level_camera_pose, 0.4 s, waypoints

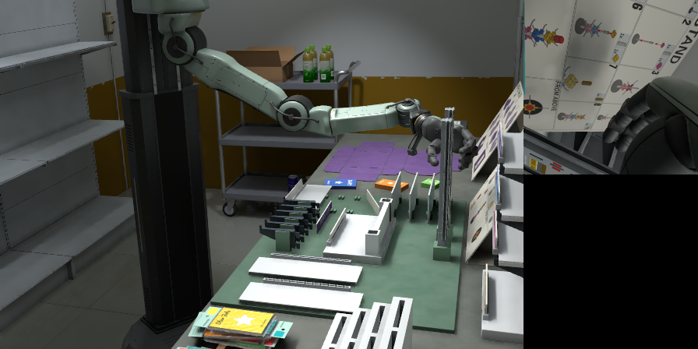R 462 501 1638, -30 26 -92, 95 0 -31, 47, tips 20 23 149, 27 89 150, 6 89 150, -16 90 145. Base. Camera 705, -1 30 95, 100 5 0
R616625659470526408595500469047t500500500i500500500m500500500r500500500 B500500500

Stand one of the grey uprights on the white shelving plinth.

R612627649471525408595500470047
